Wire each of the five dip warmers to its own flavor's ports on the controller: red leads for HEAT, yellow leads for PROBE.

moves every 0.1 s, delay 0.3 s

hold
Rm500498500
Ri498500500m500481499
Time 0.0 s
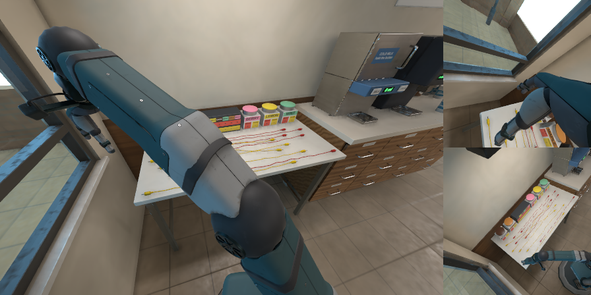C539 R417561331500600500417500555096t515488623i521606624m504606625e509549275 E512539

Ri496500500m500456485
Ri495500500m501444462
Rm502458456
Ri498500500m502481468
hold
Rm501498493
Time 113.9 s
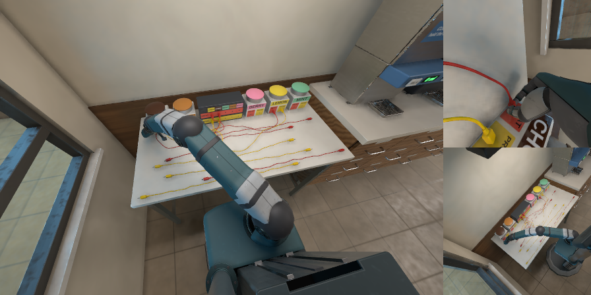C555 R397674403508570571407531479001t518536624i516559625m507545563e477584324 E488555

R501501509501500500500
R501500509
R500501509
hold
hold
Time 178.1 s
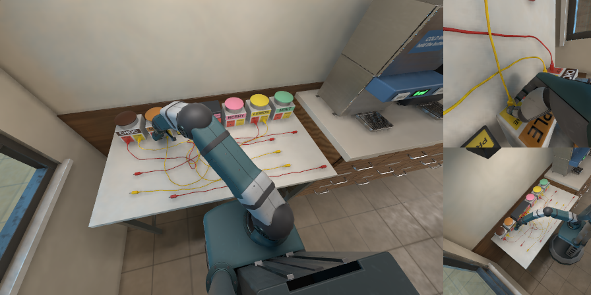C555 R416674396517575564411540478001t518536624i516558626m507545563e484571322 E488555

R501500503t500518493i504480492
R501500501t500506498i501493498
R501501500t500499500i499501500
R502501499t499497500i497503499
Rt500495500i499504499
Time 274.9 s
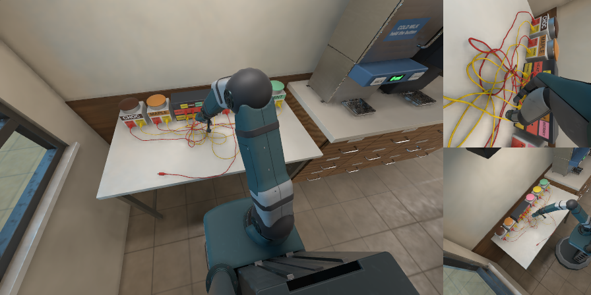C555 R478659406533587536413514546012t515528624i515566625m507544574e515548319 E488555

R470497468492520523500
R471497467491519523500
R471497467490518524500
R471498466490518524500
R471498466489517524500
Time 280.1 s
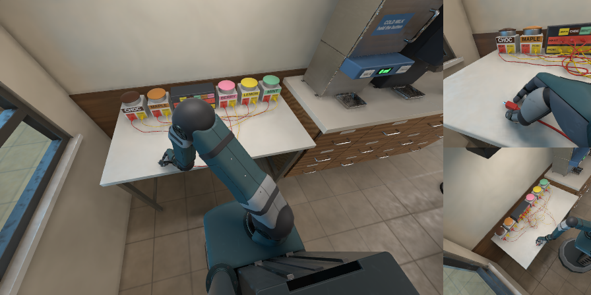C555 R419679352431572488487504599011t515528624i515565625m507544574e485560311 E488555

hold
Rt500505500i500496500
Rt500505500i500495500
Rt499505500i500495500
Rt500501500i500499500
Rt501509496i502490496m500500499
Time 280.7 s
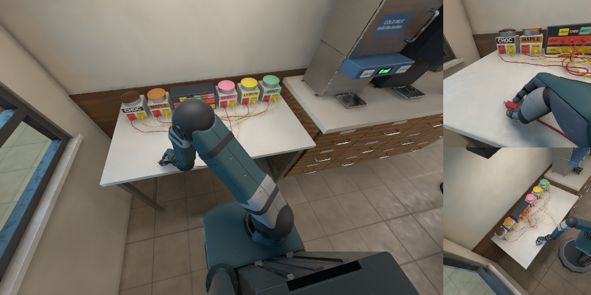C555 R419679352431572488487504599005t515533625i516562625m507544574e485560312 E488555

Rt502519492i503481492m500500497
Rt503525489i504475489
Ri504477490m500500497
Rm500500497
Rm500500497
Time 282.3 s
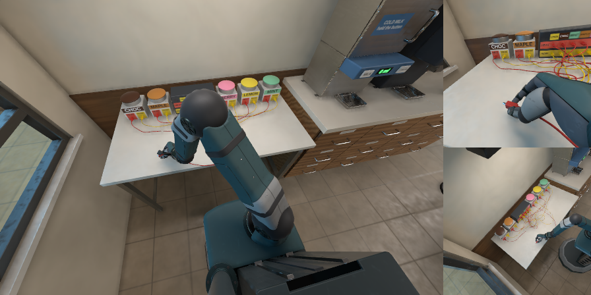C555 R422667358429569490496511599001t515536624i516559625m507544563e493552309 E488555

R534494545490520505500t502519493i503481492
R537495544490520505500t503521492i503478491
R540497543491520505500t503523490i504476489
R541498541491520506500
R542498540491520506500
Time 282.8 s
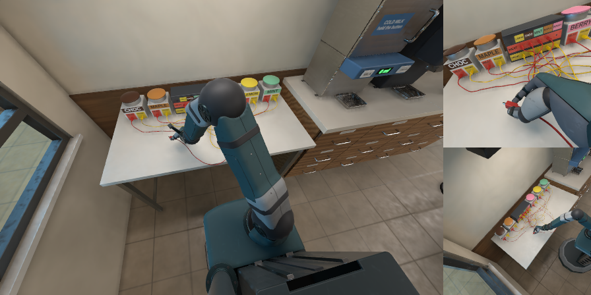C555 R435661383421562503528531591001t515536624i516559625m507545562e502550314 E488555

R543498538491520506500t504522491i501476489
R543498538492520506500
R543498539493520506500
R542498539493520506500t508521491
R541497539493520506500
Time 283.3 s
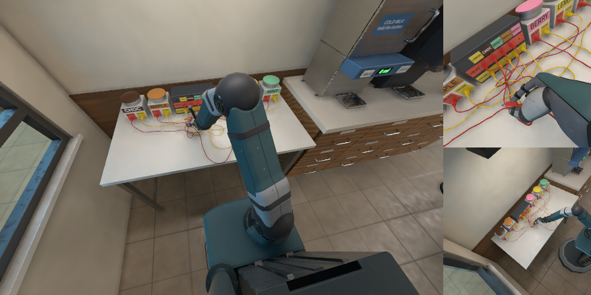C555 R455659405420555523554550568000t513538623i520559625m507545562e510551320 E488555

R540497540493519506500
R538496541493519507500
R534499543494518506500
R527502545495516506500
R515507541496511504500
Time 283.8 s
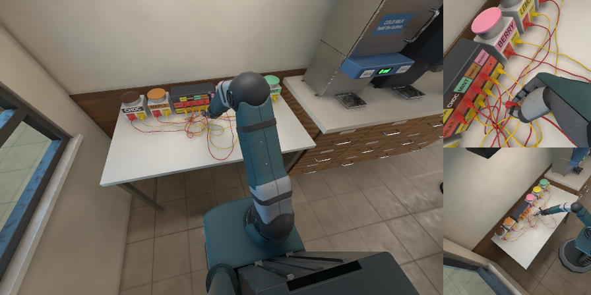C555 R477657426426550544566565538001t516537624i517559625m507545562e517554328 E488555

R504511533498506503500
R500508520499503501500
R501504509
R501500503t502519492i503479491
Rt501512496i501486495
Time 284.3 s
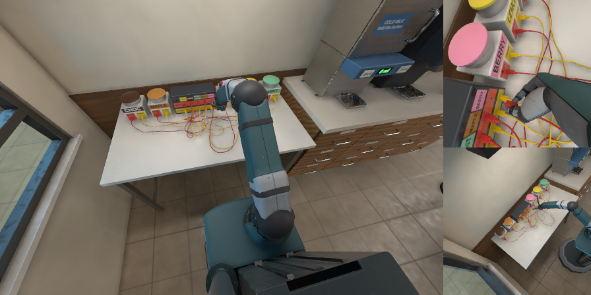C555 R487660448433548557566574515001t517536624i517559625m507545562e519567339 E488555

Rt501508497i500489496
hold
Rt501509497
Rt501510497i501490496
hold
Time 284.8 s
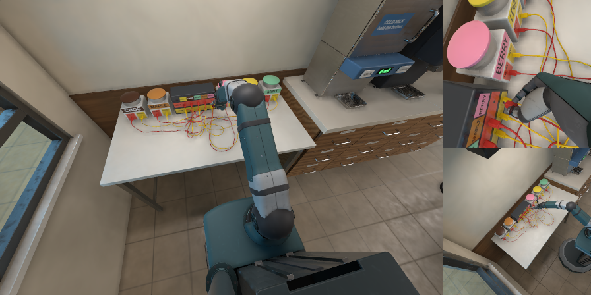C555 R487661450434549557566574514002t517536624i516559625m507545562e519569341 E488555

hold
R499502504503497499500
R497503508505494497500
R497503511505494497500
R497502511504496498500
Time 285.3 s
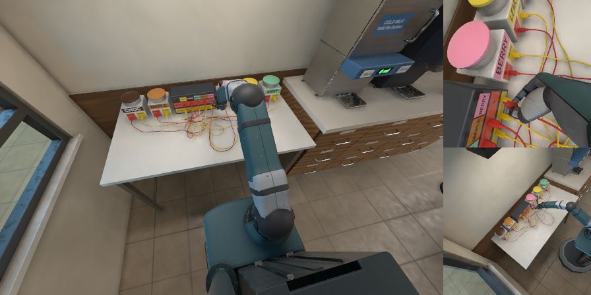C555 R487661450434548557566574514002t517535624i516559625m507545562e519569341 E488555

R498501510502498499500
R498500508
R499500505
R500500503
hold
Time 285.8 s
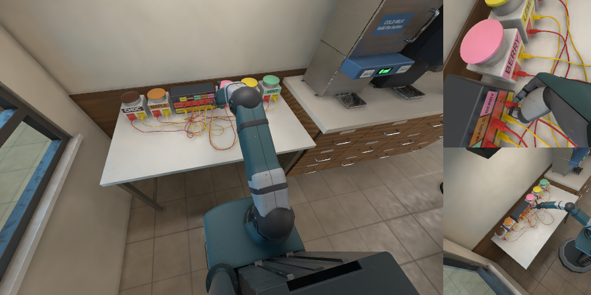C555 R485662456431547555568569525002t517535624i516559625m507545562e519573343 E488555

R500500502t501511497i502489497
Rt501514496i502486496
Rt502517495i503483494
Rt503518493i504481492
Rt503521492i504478491
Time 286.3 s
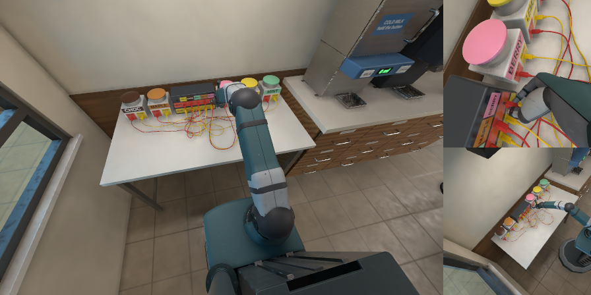C555 R485662457431548555568569525002t516535624i516559625m507545562e519575344 E488555

R499499501499501501500t504523491i504476489
R498498502496504502500
R497498503494505503500
R497499505495504502500
R497499506497503502500
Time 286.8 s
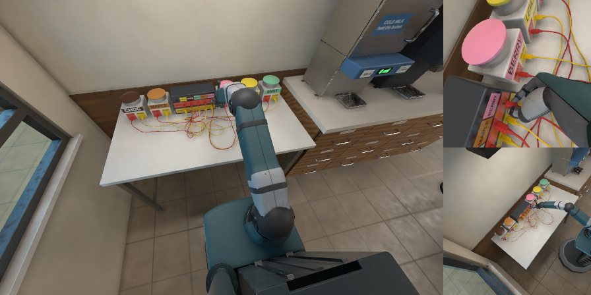C555 R485662457431548555568570524001t515536624i517559625m507545562e519575344 E488555

R497499507497503502500
R497498507497503501500
R497498508498502501500
R497499508499502501500
R497500508
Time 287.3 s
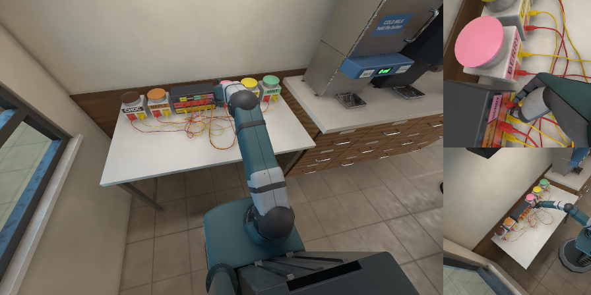C555 R485662459434550556566574512001t514536624i516559625m507545562e518578346 E488555

R497500507500500500500
R496500507t508522491
R496501507
Rt505522490
hold
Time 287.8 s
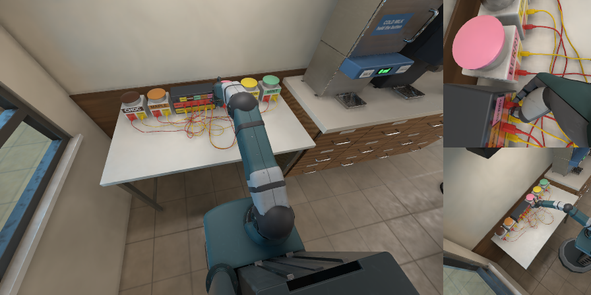C555 R484661460435551556566575508000t513537623i516559625m507545562e517580347 E488555

hold
R497501503t503513496i502486495
R498501500t501501500i500499500
R498501499t501498501i500502500
R498501498t501496500i500504500
Rt500496500
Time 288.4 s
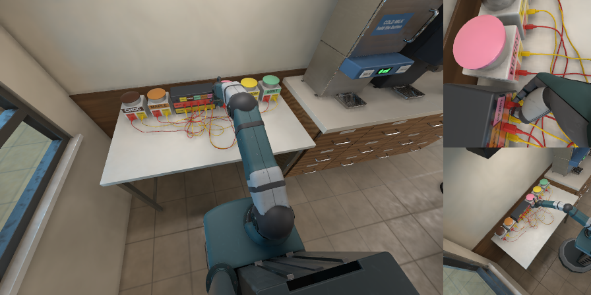C555 R484661460435551556566575508001t512537623i516560625m507545562e517580347 E488555

hold
Ri500501500
hold
R502499498t501498500m500499503
R511492491t502497501m500499506
R521485482501499498500m499500507
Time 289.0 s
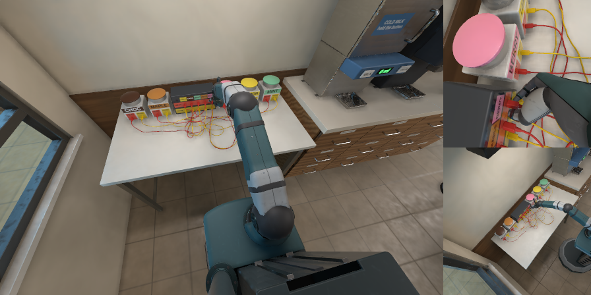C555 R484662459435551556566575509008t512532623i515564625m507545562e518579346 E488555

R530479475502494494500m499499506
R536478471502489490500t501499500m499501504
R539479470502484487500m500500502
R539480469503481485500m500500502
R539480469503479483500m500500502
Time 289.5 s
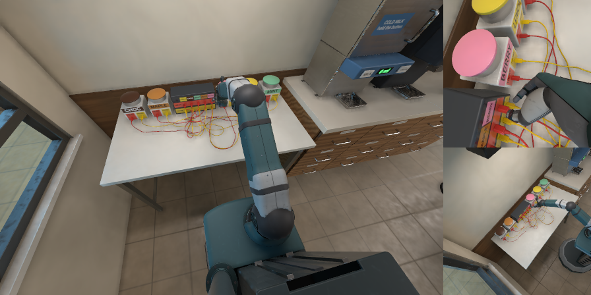C555 R490657454435552556567573511010t514529624i516565625m506544568e521568341 E488555

R539479469502479483500m500500502
R539479469502479483500m500500502
R538480470502480483500
R533483474501482484500
R527486479500485487500m500500501
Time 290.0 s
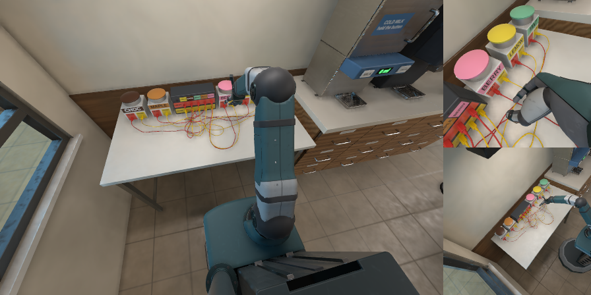C555 R513646435436568536576550541011t515529624i516565625m506544572e531551327 E488555

R516492488500491492500
hold
R501500500
hold
hold
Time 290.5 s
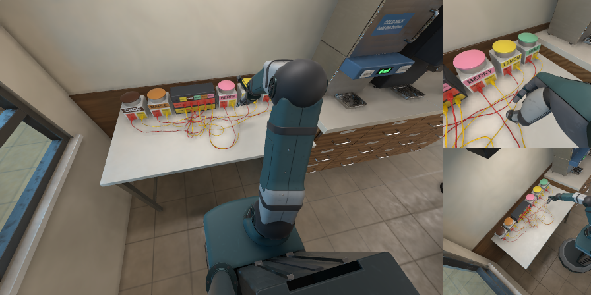C555 R528638422447582521571530564011t515529624i516565625m506544574e537542315 E488555

R500500500
hold
hold
hold
hold
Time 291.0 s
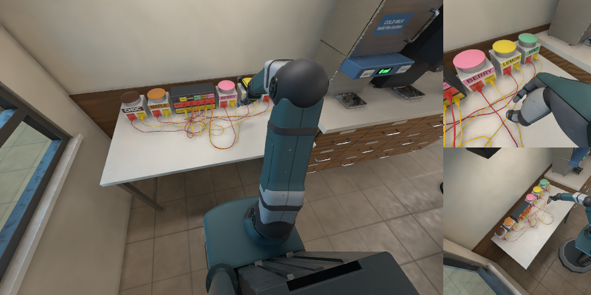C555 R528638422447582521571530564011t515529624i516565625m506544574e537542315 E488555

hold
hold
hold
hold
hold
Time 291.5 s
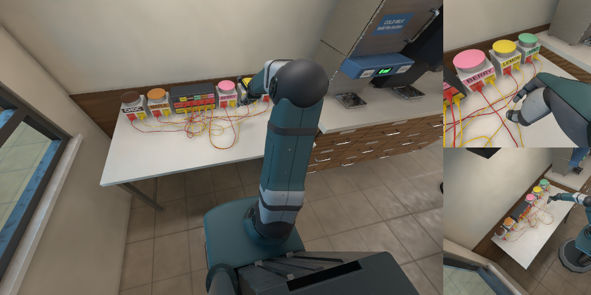C555 R528638422447582521571530564011t515529624i516565625m506544574e537542315 E488555

done
